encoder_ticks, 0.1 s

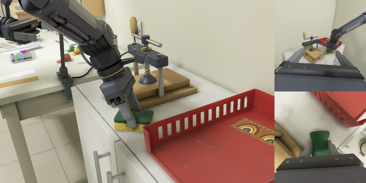R joints -9 45 12 92 120 -54 96, 553 -136 26, 27 -23 -93, -65 -76 0, 51. L joints 25 9 -8 129 85 70 30, 425 198 211, 64 -76 -7, -77 -64 -1, 110. Torso joints 429. Camera 287 -719 396, 39 82 -42, 89 -46 -7
1950,2563,2179,3099,3415,1434,3138,51,2335,2153,1960,3517,3015,2847,2390,110,429

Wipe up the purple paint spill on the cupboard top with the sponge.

1971,2588,2183,3039,3425,1425,3088,50,2335,2153,1960,3516,3015,2846,2391,110,429
